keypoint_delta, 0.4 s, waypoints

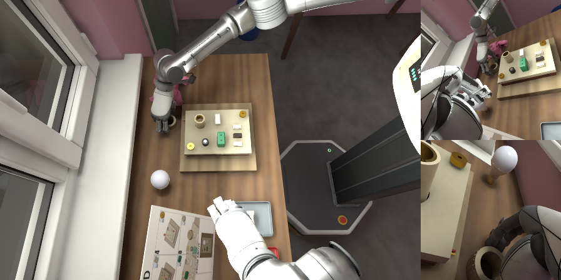R -178 849 419, 0 100 1, -34 1 -94, 62, tips 12 12 134, 26 90 135, 7 90 136, -11 43 71. L 46 585 21, 0 100 0, 50 0 -87, 104, tips 9 10 133, 25 -112 135, 6 -113 135, -11 -113 131. Base. Camera 871, -3 93 37, 100 3 0

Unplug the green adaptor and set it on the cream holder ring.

R502443499497500484501499514t502509500i500491500m500490500r500500500 L500500500 B500500500
